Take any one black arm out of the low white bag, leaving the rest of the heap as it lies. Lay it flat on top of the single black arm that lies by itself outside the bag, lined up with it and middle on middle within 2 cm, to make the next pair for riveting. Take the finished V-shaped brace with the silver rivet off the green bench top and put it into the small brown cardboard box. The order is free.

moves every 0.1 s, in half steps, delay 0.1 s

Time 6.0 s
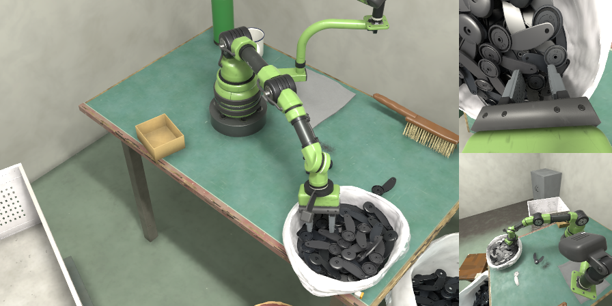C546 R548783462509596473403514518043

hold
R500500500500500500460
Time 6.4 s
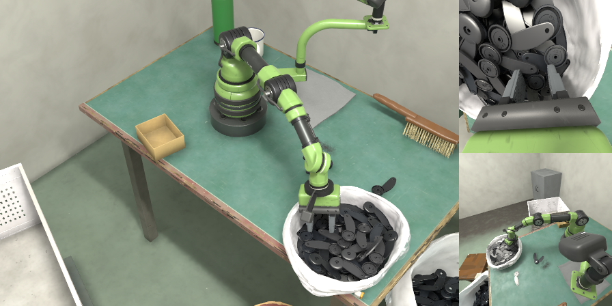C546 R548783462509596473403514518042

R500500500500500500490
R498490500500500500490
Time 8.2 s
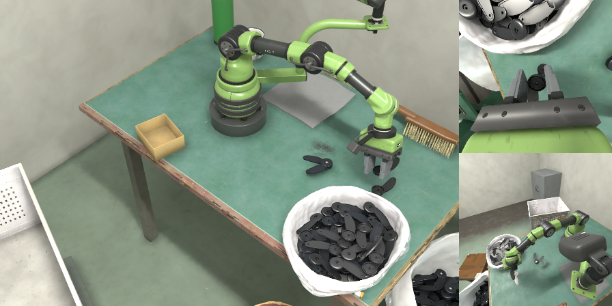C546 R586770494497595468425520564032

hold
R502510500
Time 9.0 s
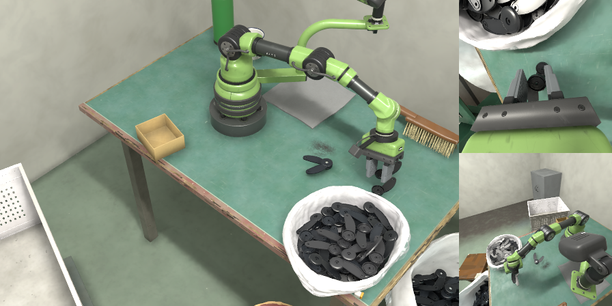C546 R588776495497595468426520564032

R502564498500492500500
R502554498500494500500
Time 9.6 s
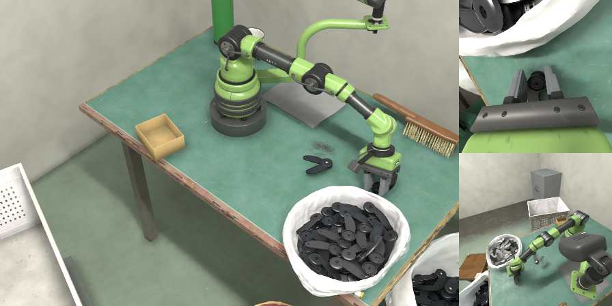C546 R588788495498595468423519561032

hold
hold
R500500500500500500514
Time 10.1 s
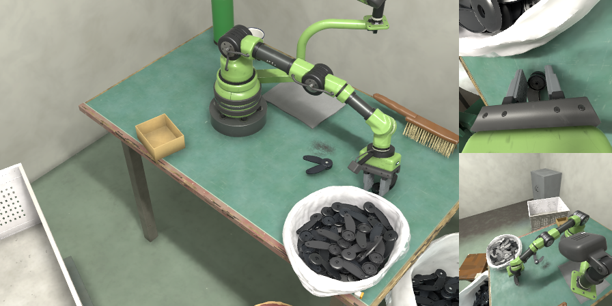C546 R588788495498595468423519561045

hold
R500490500
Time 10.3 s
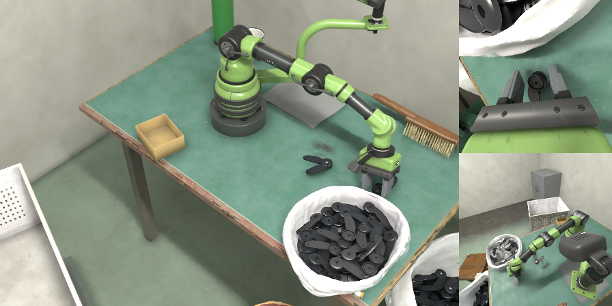C546 R588788495498595468423519561046

R500472500
R500444500
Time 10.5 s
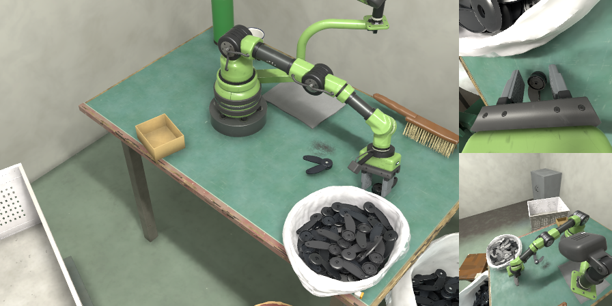C546 R588788495498595468423519561046

R498418502
R488410510504504499500
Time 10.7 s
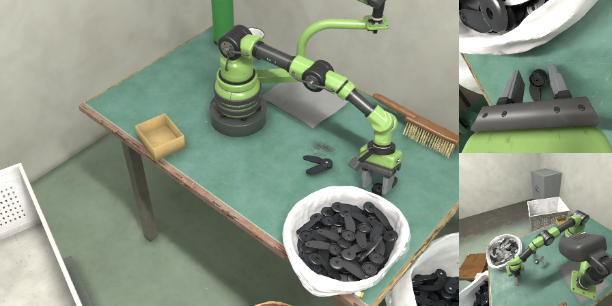C546 R588784495498595468423519561046

R469420525511508496500
R450440540516512493500
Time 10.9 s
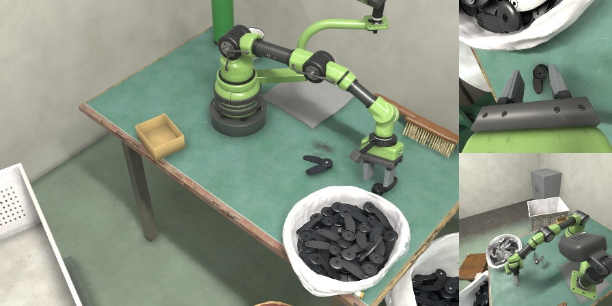C546 R588776495498595469423519561046

R428468558522518492500
R414494569526522491500
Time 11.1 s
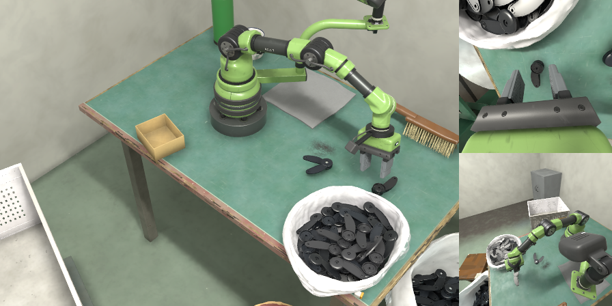C546 R586771497499596471425518563046

R404512578532524490500
R402518579532526490500
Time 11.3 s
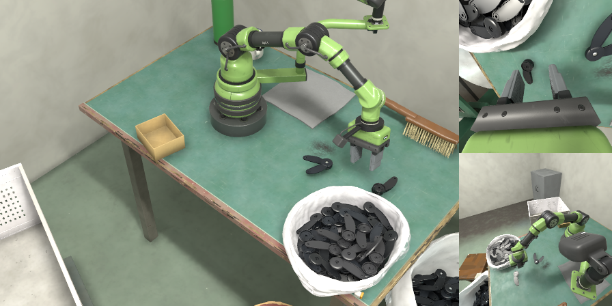C546 R578769503501598479430515569046

R407518574532524492500
R416516568527522495500
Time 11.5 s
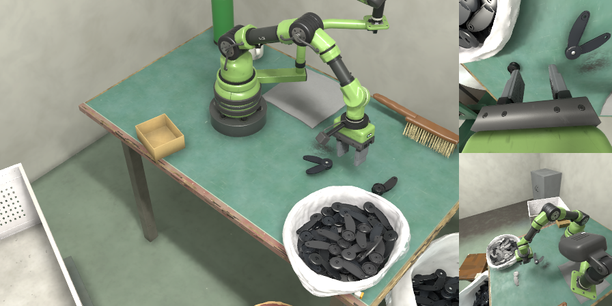C546 R570770510503599488435511575046

R435512553523518496500
R452510538516512499500
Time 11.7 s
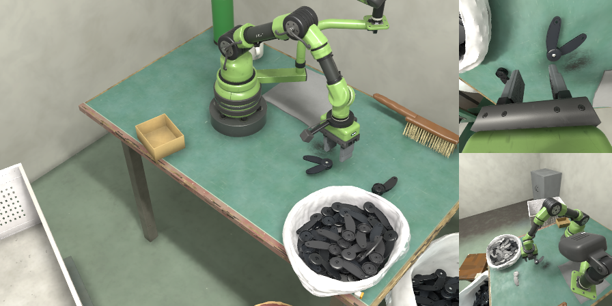C546 R562771516505600496441506580046

R474506522510506500500
hold
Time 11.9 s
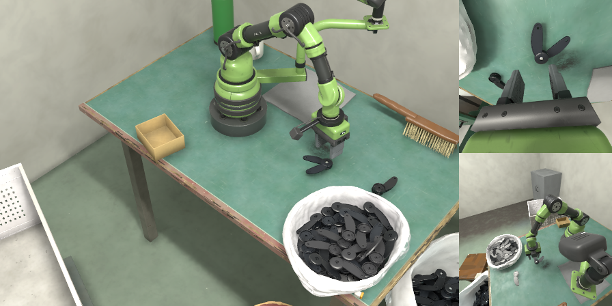C546 R558772520506600501444502583046

hold
hold
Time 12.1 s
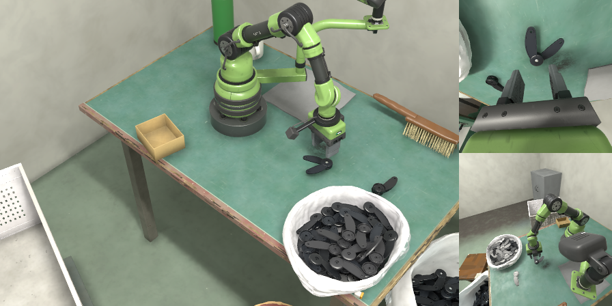C546 R556773521506600503445500584046

hold
R500526500
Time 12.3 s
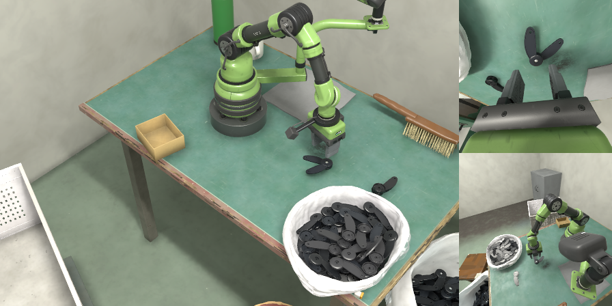C546 R556773521505600503445500584046

R500552502502500498500
R500576502
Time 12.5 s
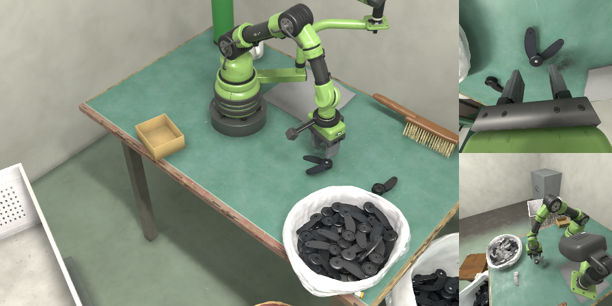C546 R556775521505600503445500584046

R498582502
R498572500
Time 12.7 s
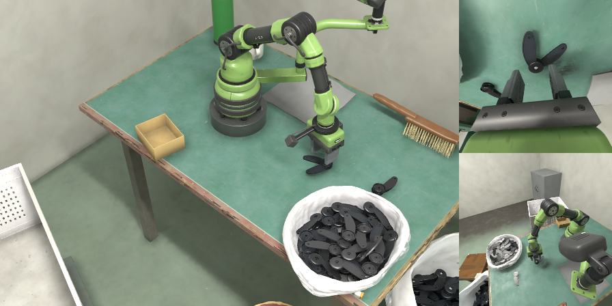C546 R556781521506600504445500584046

R498556500
R500532500
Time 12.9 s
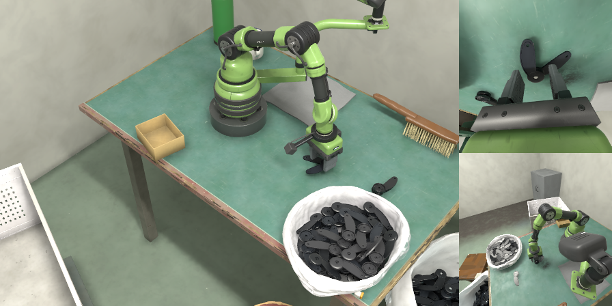C546 R556787521506600505445499584046

R500516500
hold
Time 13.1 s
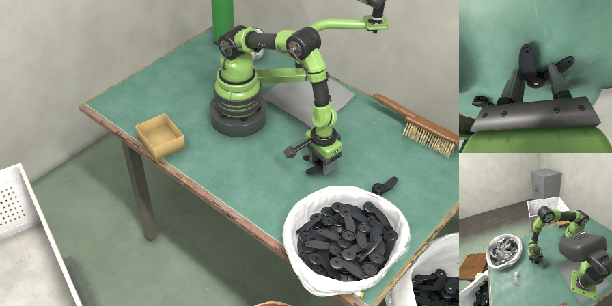C546 R556790521506600504445500584046

hold
hold
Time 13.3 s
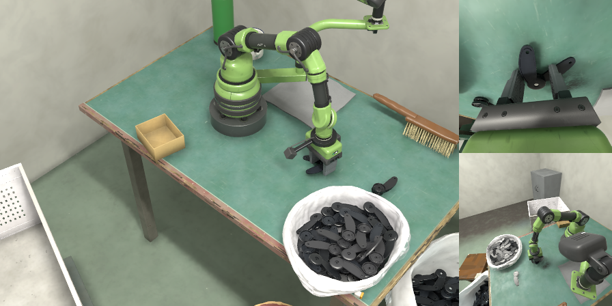C546 R556790521506600504445500584046

R500500500500500500460
R500500500500500500460
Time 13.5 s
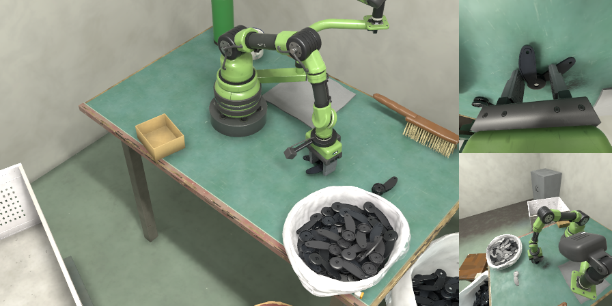C546 R556790521506600504445500584046

R500500500500500500464
hold
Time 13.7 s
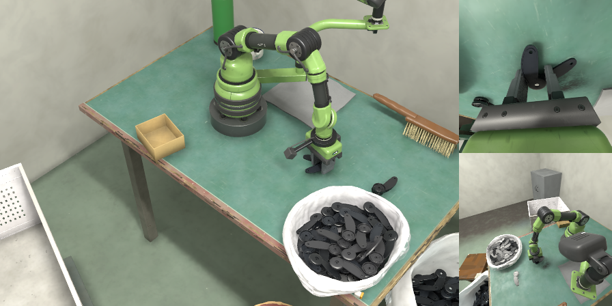C546 R556790521506600504445500584033

R500496500
R500474500
R500448502
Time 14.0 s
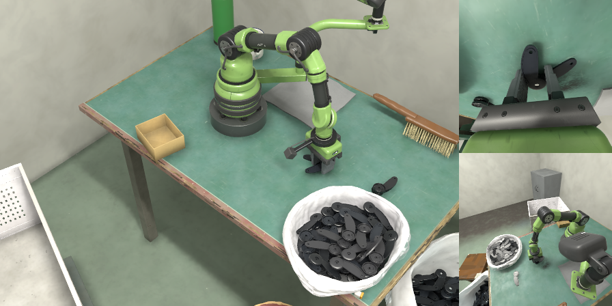C546 R556790521506600504445500584033

R494414501500502500500
R482396497500504500500
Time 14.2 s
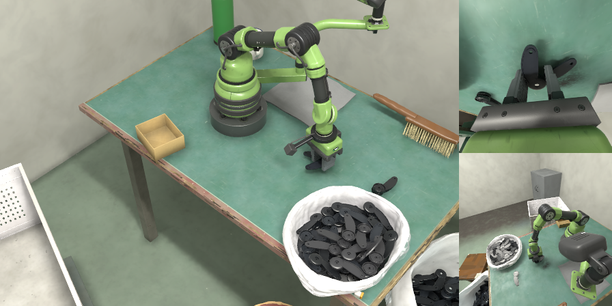C546 R556787521506600504445500584033

R451404489500510502500
R414426482502516502500
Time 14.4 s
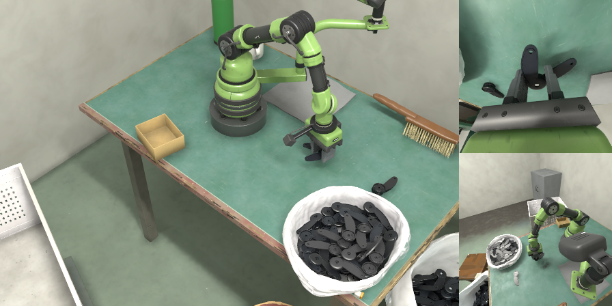C546 R554776521507600504446500584033

R384458478501522504500
R366482479501524504500
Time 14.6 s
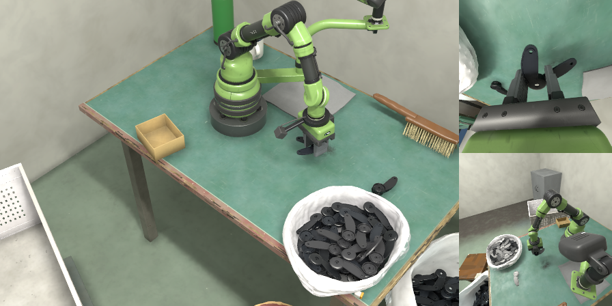C546 R549771520506600504449500586033

R356496486501526504500
R353502491501526504500
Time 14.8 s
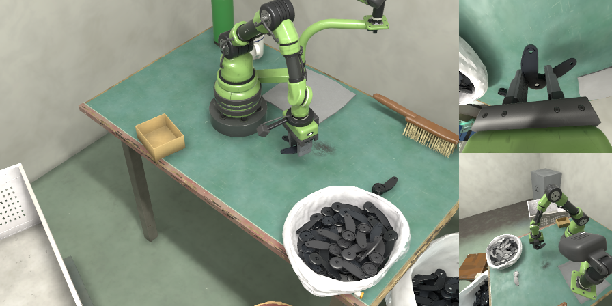C546 R536769517506600504457499590033

R352502499502526502500
R352504507502526502500
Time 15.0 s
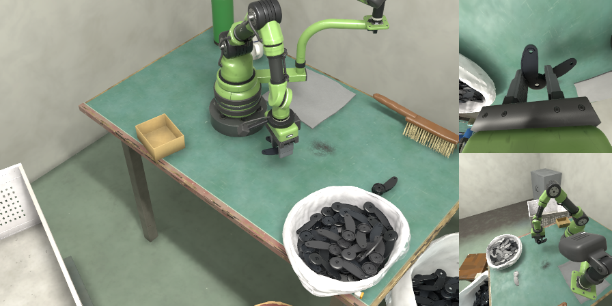C546 R524769517506600504464498593033

R353504515502526502500
R354504522502526502500
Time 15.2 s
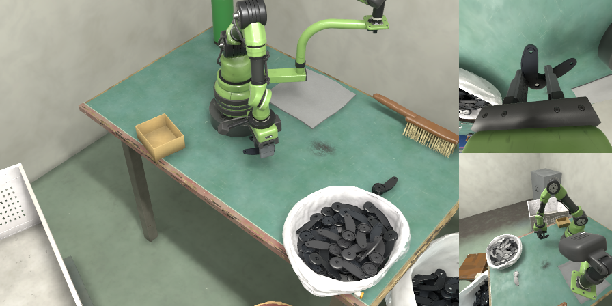C546 R511769517506600504471498596033

R356502530500526502500
R357502537500526502500
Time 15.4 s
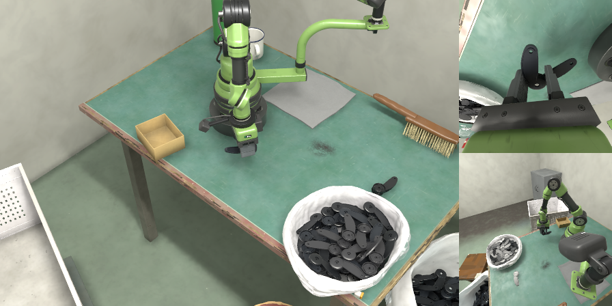C546 R499769519506600504478498598033

R359504545500528502500
R362504552500528502500
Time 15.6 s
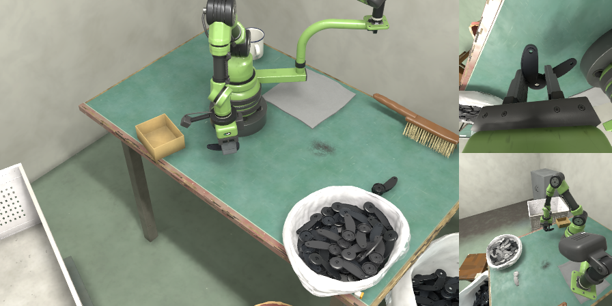C546 R491769521507600503483498599033

R365504560500528502500
R368504567500528502500
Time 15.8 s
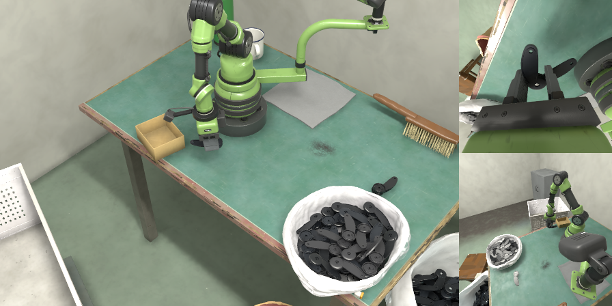C546 R476769526507600502494499600033

R372508574500528502500
R378510579500528502500
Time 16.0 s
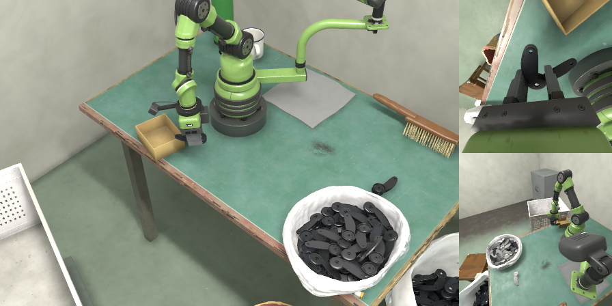C546 R465769531508600501502499600033

R385514580500528500500
R396516578500526500500
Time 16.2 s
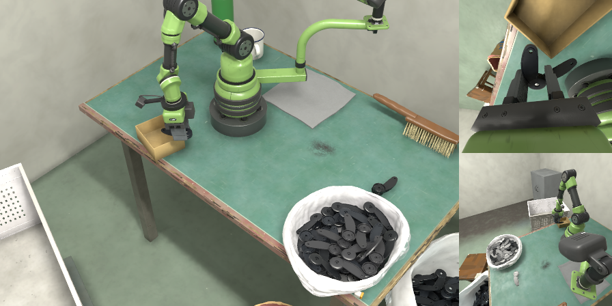C546 R455770537508600499510500600033

R419514564500522500500
R440512548502516502500
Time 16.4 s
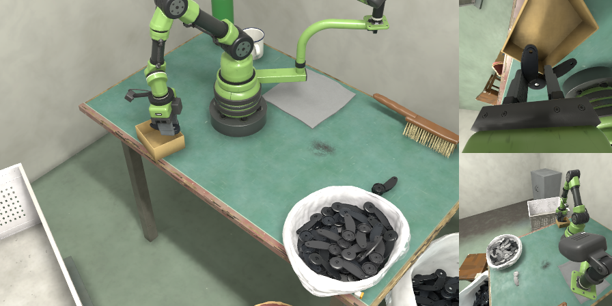C546 R447771544508600498517500598033

R464506528
R483504513
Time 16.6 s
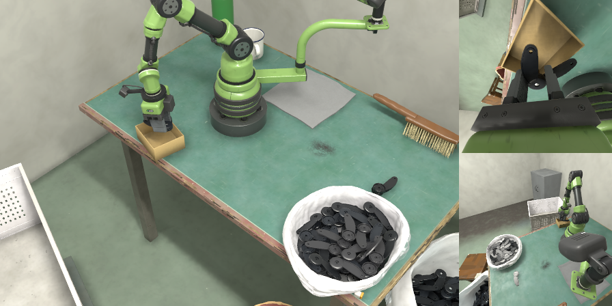C546 R442772547508600498522500598033

hold
hold
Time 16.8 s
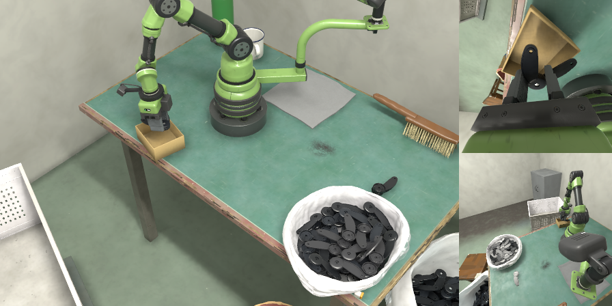C546 R441773548507600499522500597033

hold
hold
R500514500500494500500
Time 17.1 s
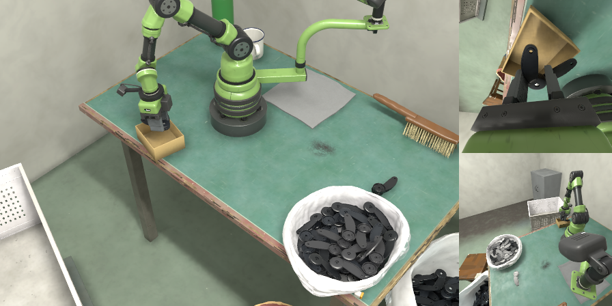C546 R441773548507600499522500597033

R498530498498490500500
R498550498498490500500
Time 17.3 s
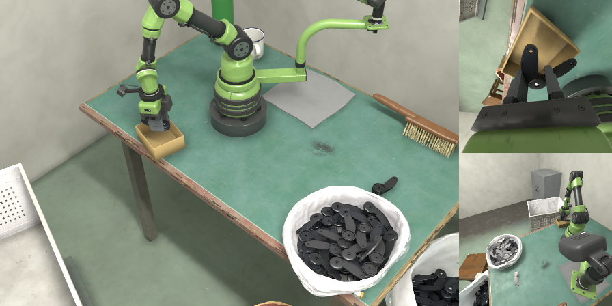C546 R441774548507600499521500598033

R498564498
R500566500
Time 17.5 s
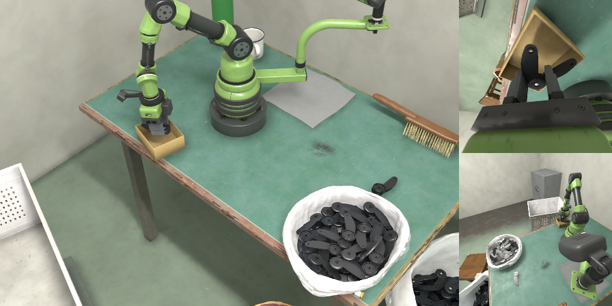C546 R441778548508600498518500598033

R500560500
R500546500
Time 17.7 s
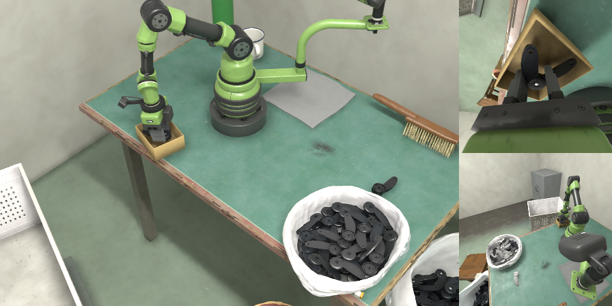C546 R441783548508600498518500598033

R500534500
R500520500
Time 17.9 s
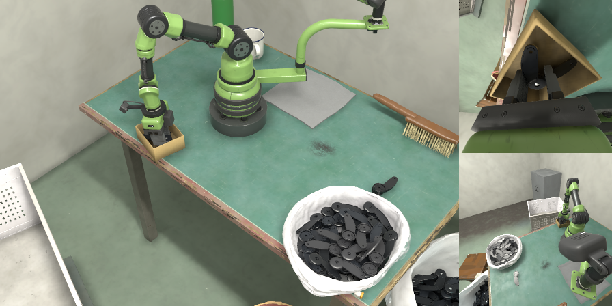C546 R441788548508600498518500598033

hold
hold
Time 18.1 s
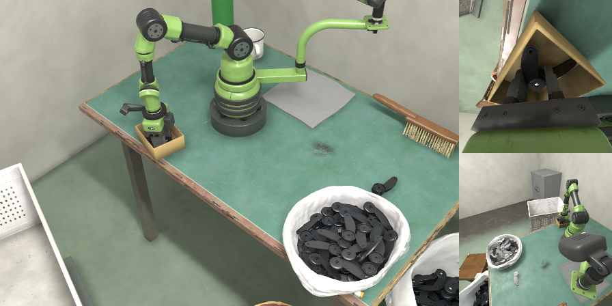C546 R441789548507600498518500598033

hold
R500502500502500500511
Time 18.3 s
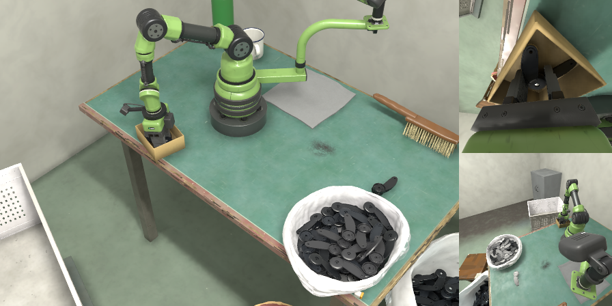C546 R441789548507600498518500598033

hold
hold
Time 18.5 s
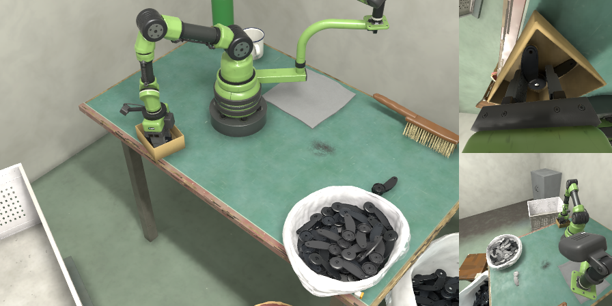C546 R441790548507600499518500598044

hold
R500496500
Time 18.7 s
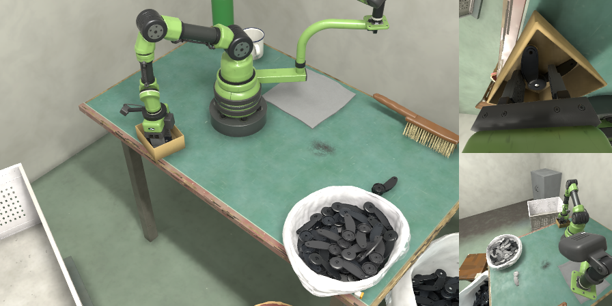C546 R441790548507600499518500598044

R500480500
R500458500
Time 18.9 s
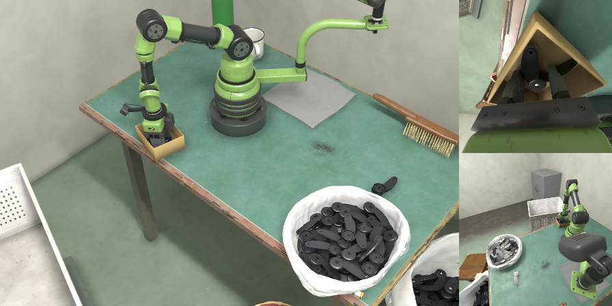C546 R441789548507600499518500598044

R500426500
R500402500
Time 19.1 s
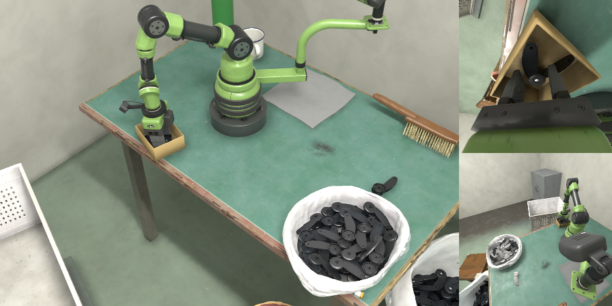C546 R441786548507600499518500598044

R500392500
R500396500
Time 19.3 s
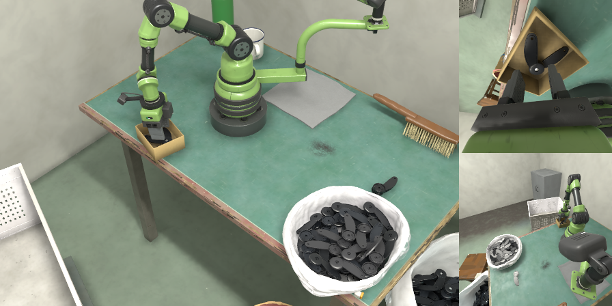C546 R441777548507600499518500598044

R500416500500500498500
R500438500
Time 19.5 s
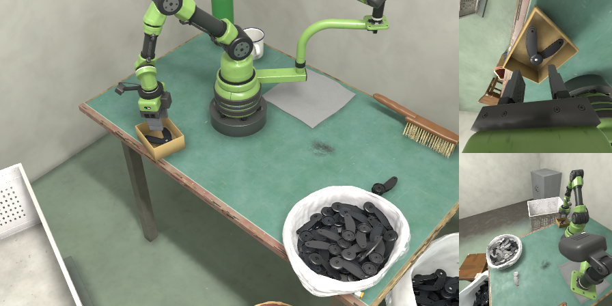C546 R441770548507600499518500598044

R500466500
R500484500
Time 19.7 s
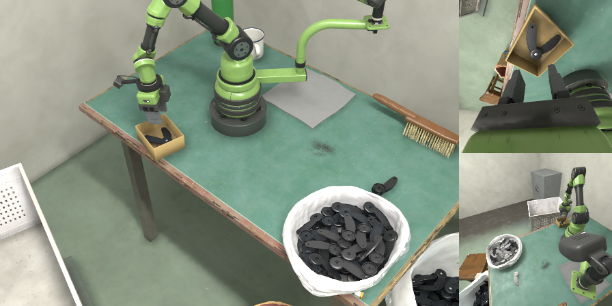C546 R441763548507600499518500598044

hold
hold
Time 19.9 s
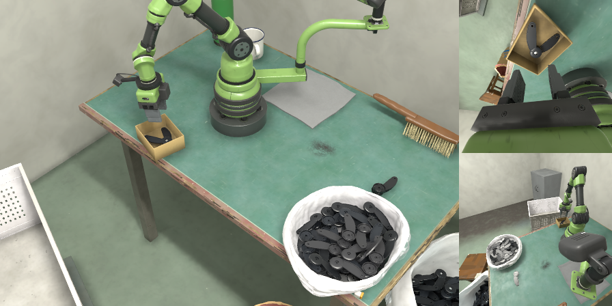C546 R441762548508600499518499598044

hold
hold
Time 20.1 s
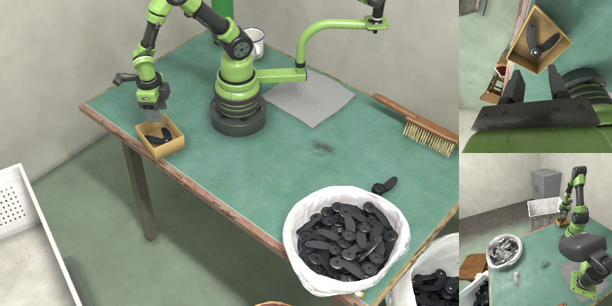C546 R441762548508600499517499598044

hold
hold
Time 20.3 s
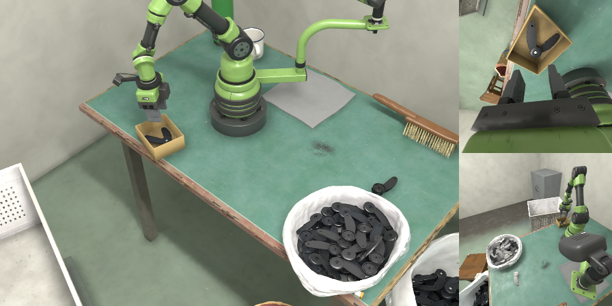C546 R441762548508600499517499598044

hold
hold
